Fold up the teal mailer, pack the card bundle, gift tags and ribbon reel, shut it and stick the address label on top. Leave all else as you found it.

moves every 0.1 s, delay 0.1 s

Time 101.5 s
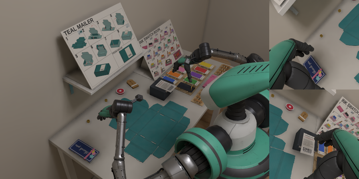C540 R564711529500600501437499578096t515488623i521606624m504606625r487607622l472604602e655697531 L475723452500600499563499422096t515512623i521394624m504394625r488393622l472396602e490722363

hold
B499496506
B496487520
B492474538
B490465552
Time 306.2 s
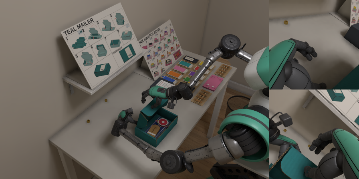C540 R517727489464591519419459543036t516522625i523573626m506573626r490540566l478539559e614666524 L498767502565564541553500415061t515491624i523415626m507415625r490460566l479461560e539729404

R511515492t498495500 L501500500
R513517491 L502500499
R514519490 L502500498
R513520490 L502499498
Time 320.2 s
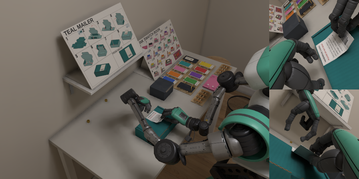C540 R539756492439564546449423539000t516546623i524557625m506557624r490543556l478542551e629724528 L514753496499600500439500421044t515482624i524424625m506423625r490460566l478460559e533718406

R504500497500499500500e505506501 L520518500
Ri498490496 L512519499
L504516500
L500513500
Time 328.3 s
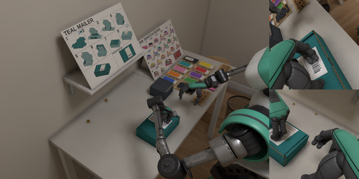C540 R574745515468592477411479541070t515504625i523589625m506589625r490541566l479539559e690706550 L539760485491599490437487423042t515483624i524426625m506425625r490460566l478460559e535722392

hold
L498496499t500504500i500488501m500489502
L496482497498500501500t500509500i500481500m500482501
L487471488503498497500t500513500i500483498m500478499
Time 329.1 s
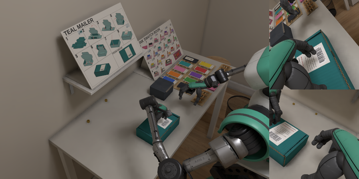C540 R574745515468592477411479541070t515504625i523589625m506589625r490541566l479539559e690706550 L529748474501600497445498416072t515495624i524408626m507408626r490460566l478460559e535716377

L467496468503484492500
L468496467503484492500
L469496467503484492500
L472496470503486493500
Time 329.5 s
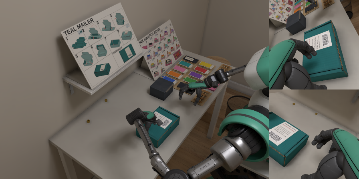C540 R573745515468592477411479541070t515504625i523589625m506589625r490541566l479539559e690706550 L515747461513599504466508406070t515496624i524411625m507410625r490460566l478460559e538710364

R500500500 L476497475503488495500
L482498482502491496500
L488499489501494497500
L494499494
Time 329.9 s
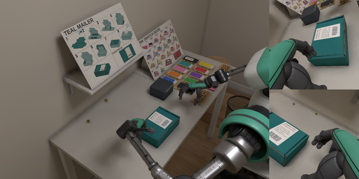C540 R573745515468592477411479541070t515504625i523589625m506589625r490541566l479539559e690706550 L507745452519598510482514403070t515496624i524411625m507410625r490460566l478460559e540706358

L498499498500499500500
hold
hold
hold
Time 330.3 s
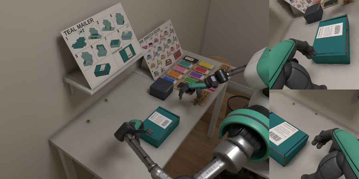C540 R573745515468592477411479541070t515504625i523589625m506589625r490541566l479539559e690706550 L506745451519598511484514402070t515496624i524411625m507410625r490460566l478460559e540706358

hold
hold
hold
hold
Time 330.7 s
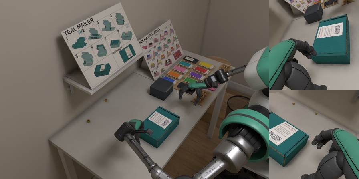C540 R573745515468592477411479541070t515504625i523589625m506589625r490541566l479539559e690706550 L506745451519598511484514402070t515496624i524411625m507410625r490460566l478460559e540706358

hold
hold
hold
hold
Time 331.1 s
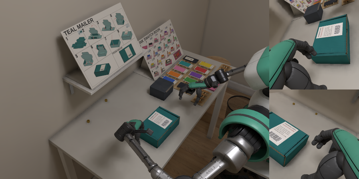C540 R573745515468592477411479541070t515504625i523589625m506589625r490541566l479539559e690706550 L506745451519598511484514402070t515496624i524411625m507410625r490460566l478460559e540706358

done
